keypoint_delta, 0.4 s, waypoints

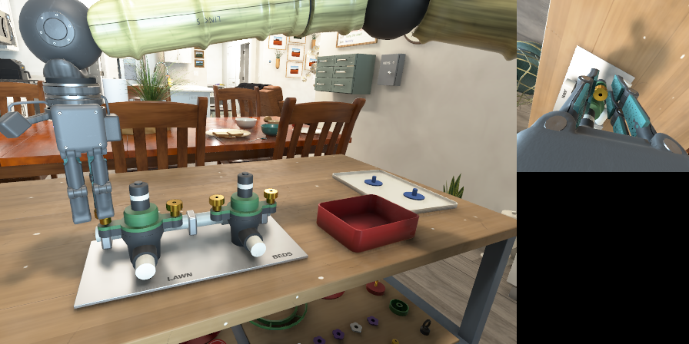R -241 187 395, 0 100 1, -55 0 83, 25. Camera 1105, 1 31 95, 100 -4 0

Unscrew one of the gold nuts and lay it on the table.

R511499495514500530485501465
